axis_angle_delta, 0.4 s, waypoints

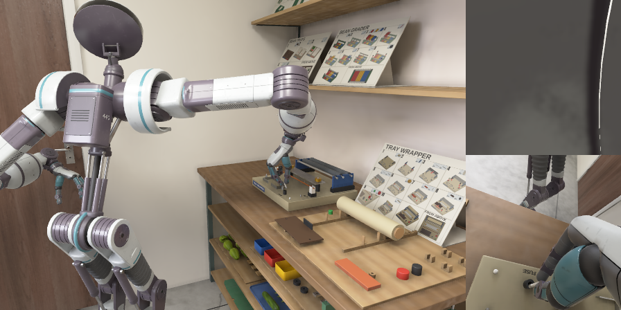R 375 -625 925, 9 -25 -96, -33 91 -27, 0, tips 21 46 153, 25 68 155, 8 55 86. L 154 340 844, -36 -28 -89, -25 95 -19, 93, tips 21 -1 153, 30 -115 154, 6 -115 154. Base. Camera -1045 -809 1397, 93 27 -24, 28 -96 -2

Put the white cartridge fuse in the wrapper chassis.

right position: -0.1 0.4 -0.6; gripper: 0.0; thumb: 0.1 0.5 -0.1; index: 0.1 -0.5 -0.2; middle: 0.0 0.0 0.0
left gripper: 9.3; thumb: 0.0 0.0 0.0; index: 0.0 0.0 0.0; middle: 0.0 0.0 0.0
base: 0.0 0.0 0.0
